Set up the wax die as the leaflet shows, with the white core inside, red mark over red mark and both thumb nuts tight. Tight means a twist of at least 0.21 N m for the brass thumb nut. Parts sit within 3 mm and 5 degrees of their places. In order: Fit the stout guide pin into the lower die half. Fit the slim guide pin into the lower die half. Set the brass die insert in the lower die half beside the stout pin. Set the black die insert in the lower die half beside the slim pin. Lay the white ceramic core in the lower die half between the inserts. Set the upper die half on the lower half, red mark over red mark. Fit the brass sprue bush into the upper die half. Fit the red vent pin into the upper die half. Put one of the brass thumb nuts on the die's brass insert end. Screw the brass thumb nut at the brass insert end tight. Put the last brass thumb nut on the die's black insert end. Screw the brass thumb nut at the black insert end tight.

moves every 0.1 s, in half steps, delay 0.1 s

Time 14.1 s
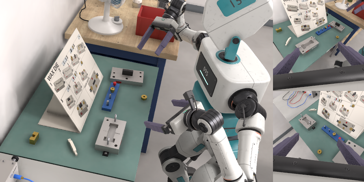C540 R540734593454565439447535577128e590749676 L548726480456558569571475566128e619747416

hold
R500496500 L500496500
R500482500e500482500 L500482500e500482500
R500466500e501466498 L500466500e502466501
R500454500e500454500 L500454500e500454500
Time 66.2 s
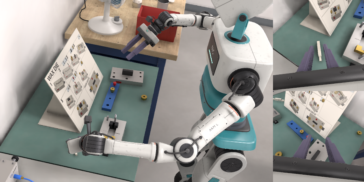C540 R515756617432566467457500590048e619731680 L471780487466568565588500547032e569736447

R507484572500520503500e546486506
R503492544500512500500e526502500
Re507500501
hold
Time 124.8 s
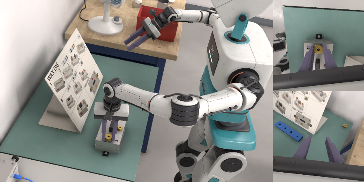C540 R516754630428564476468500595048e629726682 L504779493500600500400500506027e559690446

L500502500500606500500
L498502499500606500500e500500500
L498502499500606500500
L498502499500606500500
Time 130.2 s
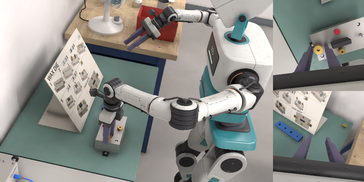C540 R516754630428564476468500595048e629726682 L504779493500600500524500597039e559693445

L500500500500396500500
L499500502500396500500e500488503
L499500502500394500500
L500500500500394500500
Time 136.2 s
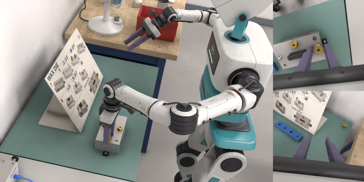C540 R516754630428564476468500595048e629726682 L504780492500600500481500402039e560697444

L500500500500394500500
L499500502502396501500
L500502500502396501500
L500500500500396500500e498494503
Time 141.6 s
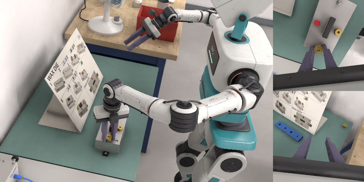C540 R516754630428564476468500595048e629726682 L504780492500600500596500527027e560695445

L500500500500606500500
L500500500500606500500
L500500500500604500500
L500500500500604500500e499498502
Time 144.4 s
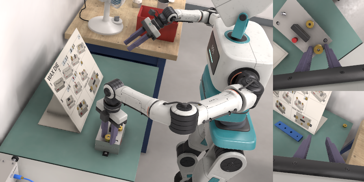C540 R516754630428564476468500595048e629725682 L504780492500600500578500438039e560696444

L499500502500396500500
L500502500500396500500
L500500500500396500500e502490501
L500500500502396501500
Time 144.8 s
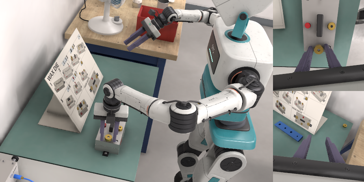C540 R516754630428565476468500595048e630725682 L504780492500600500599500511039e559695445

L500498500502396501500
L500498500500396500500
L500500500500396500500
L500500500500396500500
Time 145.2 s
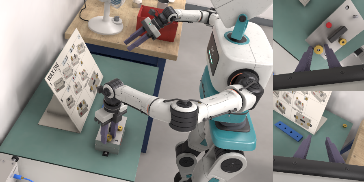C540 R516753630427564476468500595048e629726682 L504780493500600500562500578039e559694445

L501500498500396500500
L500500500500396500500e498492503
L500500500500396500500
L500500500500396500500
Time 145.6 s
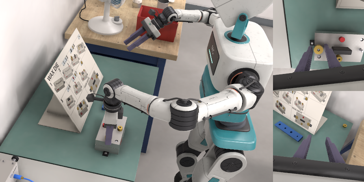C540 R516753630428564476468500595048e629726682 L504780493500600500488500599039e559693445

L500502500500396500500
L500500500500396500500e499488504
L500498500500396500500
L500498500500396500500
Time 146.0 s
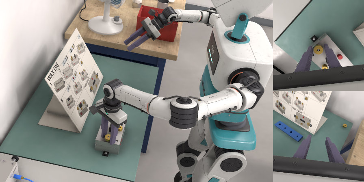C540 R516754630428565476468500595048e629726682 L504780492500600500421500561039e559692446

L500500500500396500500
L500502500500396500500
L500500500500404500500
L500500500500440500500
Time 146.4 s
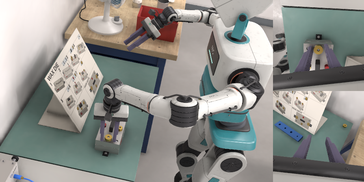C540 R516754630428564476468500595048e629726682 L504780492500600500401500488039e559691446

hold
L500500500
L500500500500500500461
hold
hold
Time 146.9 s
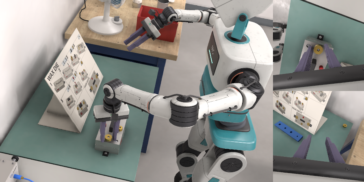C540 R516754630428564476468500595048e629726682 L504780492500600500404500471039e559691446

hold
hold
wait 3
L500500500500544500500
L500500500500590500500
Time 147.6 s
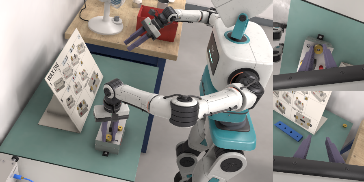C540 R516754630428564476468500595048e629726682 L504780493500600500404500471027e559691446

L500500500500606500500e500500500
L500500500500606500500
L500500500500606500500
L500500500500608500500
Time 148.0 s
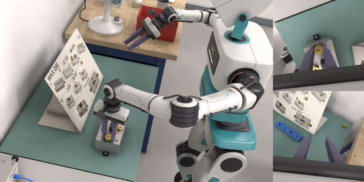C540 R516754630428564476468500595048e629726682 L504780493500600500409500542027e559691446

L500500500500608500500
L500500500500606500500
L500500500500606500500
L500500500500608500500e499500502
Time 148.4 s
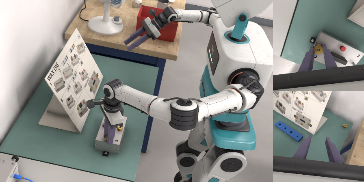C540 R516754630428564476468500595048e629726682 L504780493500600500468500595027e559693445

L500500500500608500500
L500500500500608500500
L500500500500606500500
L500500500500606500500
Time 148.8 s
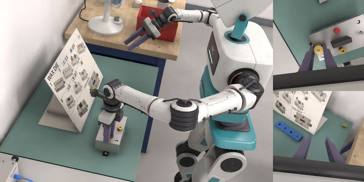C540 R516754630428565476468500595048e629726682 L504780492500600500547500588027e559694445

L500500500500608500500e500500500
L500500500500608500500
L499500502500606500500
L500500500500606500500
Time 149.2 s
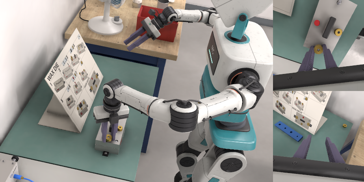C540 R516754630428564476468500595048e629726682 L504780492500600500596500527027e559695445

L500500500500608500500
L500500500500608500500
L500500500500606500500e499500502
L500500500500606500500
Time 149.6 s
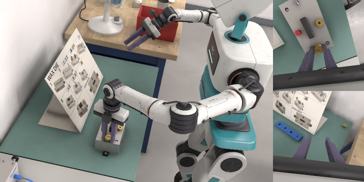C540 R516754630428564476468500595048e629726682 L504780492500600500586500449027e560696445

L500500500500608500500
L500500500500600500500
L500500500500562500500
L500500500500524500500
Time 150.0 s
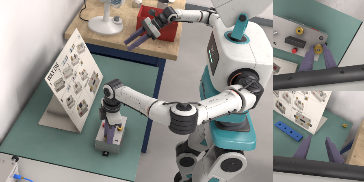C540 R516754630428564476468500595048e629726682 L504780492500600500525500403027e560697444

hold
hold
L500500500500536500500
L500500500500570500500e499498502
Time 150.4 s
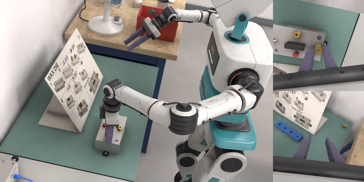C540 R516754630428564476468500595048e629726682 L504780492500600500516500401027e560697444

L500500500500584500500
L500500500500580500500
L500500500500550500500
L500500500500520500500
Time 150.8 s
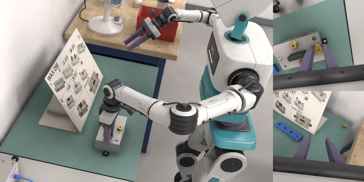C540 R516754630428564476468500595048e629726682 L504780493500600500463500407030e560697444

hold
hold
L500500500500500500511
hold
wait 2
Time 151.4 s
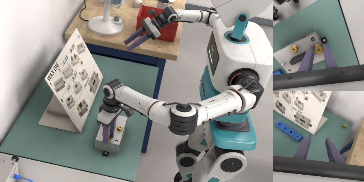C540 R516754630428564476468500595048e629726682 L504780493500600500455500411029e560697444

hold
hold
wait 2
R470512512500510500503 L501476498500498500500
R439526525500520500500e449516493 L501454498501494498500
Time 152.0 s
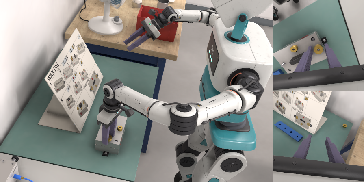C540 R516754630428564476468500595048e629726682 L504780493500600500455500411040e560697444

R419530535502524501500e436552474 L504458495501478493500
R411534534499528502500e428572458 L509476492500458487500
R409538534499530502500 L513486490500448484500
R410538536500530500500 L514490488500444484500
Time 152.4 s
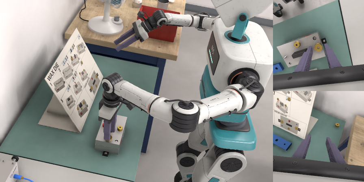C540 R500760636424564488485500599051e616734677 L505772492505600501471502404040e560694444

R410536536502530501500 L513490490500442484500
R410536536502530501500 L512490489501442483500
R413538535500530500500 L512490489501442483500e501496498
R416536535500528500500 L513490490502442484500e506492492
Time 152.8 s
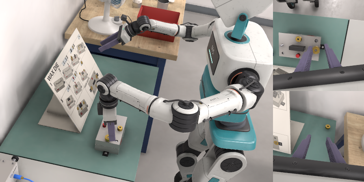C540 R480768644424564505507500600051e600745665 L508770489516599506514503401040e560694444

R424532531502526501500 L512488492504444485500
R432530528502524501500 L511488493507444485500
R436526526502522501500e443482462 L509488492508442486500
R440528524500520500500e442460479 L509490492510442487500
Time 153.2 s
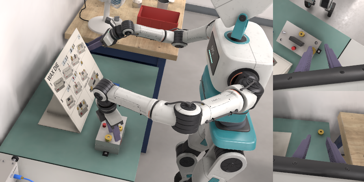C540 R463775651426565520526500596051e585748653 L511767487522596517555502417040e562693442

R444524525499520502500e441452484 L507488495512444489500
R451522523499518502500e448458479 L507488495513442490500
R472512513502510501500e468476482 L505488494515442491500
L503488493515442494500
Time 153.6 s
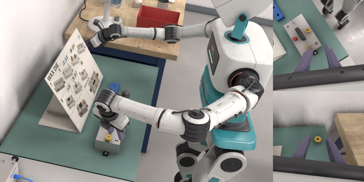C540 R451781656430565530540500592051e572739648 L512765486519592534586501449040e568694434

L502488494515444497500
R500502500 L502488494515444497500
L502488491517442498500
L500488490517442501500
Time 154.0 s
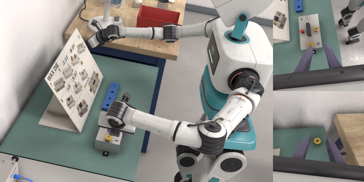C540 R450781657430564532541500591051e571738647 L513762484503587549599502490040e580696424

L499486489515442504500
L497486488515442507500
L497486488515444507500
L497488485514444508500
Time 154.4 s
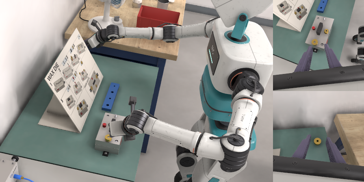C540 R450781657430564532541500591051e571738647 L512759482477580555594503534040e597697416

L497488482513442510500
L499488482513442510500
L499488482514442508500
L499488482514444508500
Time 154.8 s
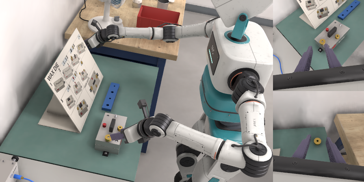C540 R450781657430564532541500591051e571738647 L512757478449572546570504571040e612699412

L498488483513452510500
L498490486509462507500
L500496490505476504500
hold
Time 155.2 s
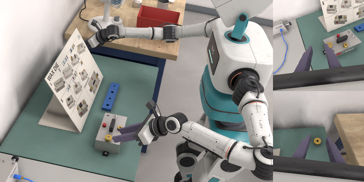C540 R450781657430564532541500591051e571738647 L512754475430565530541501591040e620700411

L498500499
hold
R498504499
R490520503
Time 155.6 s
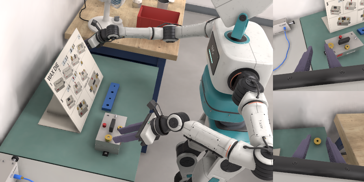C540 R450781657430564532541500591051e571738647 L512754474429565528537500593040e620700411

R484536508
R481540508e481490482 L500500500
R482534506e480484484
R487526507e484488485
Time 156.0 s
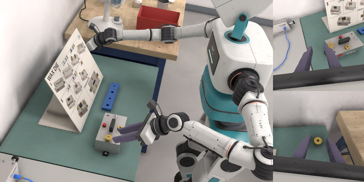C540 R447788658430564532541500591051e568737644 L512754474429565528537501593040e620700411

R489522504e485490483
R493512502e490494490
hold
hold
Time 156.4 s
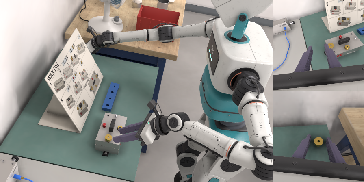C540 R444792659430564532541500591051e565735641 L512754474429565528537501593040e620700411

R502502501500500500460
R502502501500500500460
R500500500500500500460
hold
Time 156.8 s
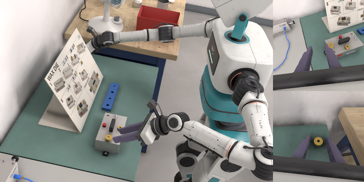C540 R444792659430564532541500591051e565735641 L512754474429565528537501593040e620700411

R500500500500500500460
R500500500498500499471
hold
hold
